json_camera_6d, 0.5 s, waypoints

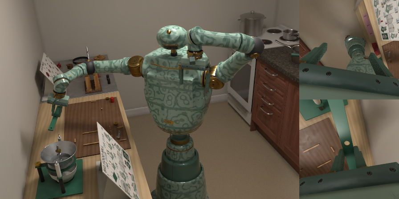R -534 84 1850, -25 86 44, -97 -19 -17, 25. L 197 -71 1436, 3 91 42, -88 -17 43, 110. Base. Camera 1168, -6 -88 -47
{"right": {"position": [-0.534, 0.084, 1.850], "rotation": [0.064, 0.467, -0.882, -0.967, -0.189, -0.170], "gripper": 0.025}, "left": {"position": [0.197, -0.071, 1.436], "rotation": [-0.465, 0.382, -0.799, -0.885, -0.168, 0.434], "gripper": 0.110}, "base": [0.000, 0.000, 0.000]}

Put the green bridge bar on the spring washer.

{"right": {"position": [-0.534, 0.083, 1.848], "rotation": [0.064, 0.467, -0.882, -0.967, -0.190, -0.170], "gripper": 0.000}, "left": {"position": [0.198, -0.070, 1.435], "rotation": [-0.464, 0.388, -0.796, -0.885, -0.169, 0.434], "gripper": 0.110}, "base": [0.063, 0.055, 0.069]}
